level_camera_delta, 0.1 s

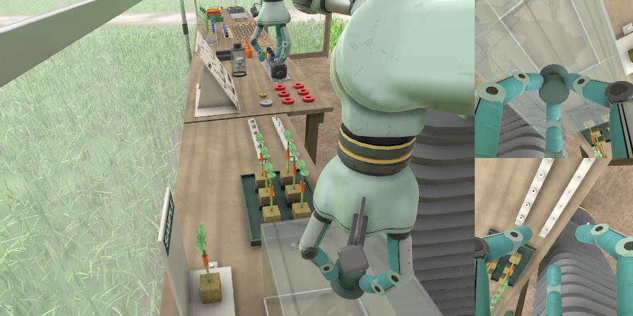R 92 250 952, 0 100 0, 100 0 9, 54, tips 0 -35 147, 30 17 147, -30 18 146. L 109 305 232, 0 100 0, -100 0 -9, 28, tips 0 22 147, 18 -11 146, -20 -12 147. Base. Camera 539, -4 54 84, 100 7 0

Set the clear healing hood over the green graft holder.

R500500500500500500501t500500501i500500500m500500500 L499476504500500500485t500490496i489507494m514509493 B500500500
